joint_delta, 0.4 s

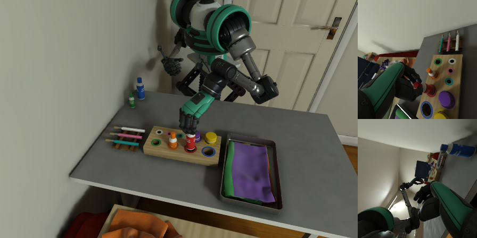R joints -15 38 -36 130 139 -35 -6, 215 54 166, -39 78 48, 85 51 -14, 18, tips 15 30 125, 21 63 125, 4 63 125, -13 63 121, -28 66 110. L joints -9 46 46 117 57 -88 -2, 391 508 139, -1 1 -100, -99 -11 1, 11, tips 15 -34 124, 21 -58 125, 3 -61 125, -13 -55 122, -27 -57 109. Torso joints 246. Base. Camera 685 1016 630, -35 -71 -61, -90 43 1

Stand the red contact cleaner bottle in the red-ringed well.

Rt500500500i500500500m500500500r500499500l500499500 L491487503511490511495489t500486495i499506498m501507497r500500500l500499500 B500500500
